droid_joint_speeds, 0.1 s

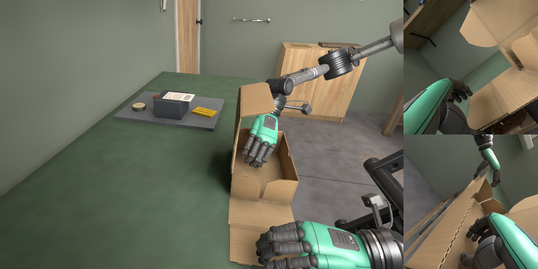R joints 51 33 -63 90 69 -51 -52, 513 -28 20, 31 -1 -95, 3 100 0, 30, tips 15 25 124, 21 69 126, 4 70 125, -13 70 121, -27 72 110. L joints -14 26 -3 112 -4 -20 28, 494 267 13, 57 -2 -82, -82 4 -57, 72, tips 15 -3 125, 21 -89 126, 4 -90 125, -12 -89 122, -27 -91 108. Torso joints 283. Base. Camera 620 532 425, 9 -85 -51, -99 -11 2

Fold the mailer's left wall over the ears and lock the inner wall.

[0.00, -0.01, 0.00, -0.01, 0.00, 0.00, -0.01, 0.62, 0.000, 0.000, 0.000, 0.000, 0.000, 0.000, 0.000, 0.000, 0.000, 0.000, 0.000, 0.000, 0.000, 0.000, 0.000, 0.04, 0.37, -0.02, 0.22, 0.36, -0.19, 0.06, 0.27, 0.000, 0.000, 0.000, 0.000, 0.000, 0.000, 0.000, 0.000, 0.000, 0.000, 0.000, 0.000, 0.000, 0.000, 0.000, 0.000, 0.000, 0.000, 0.00]
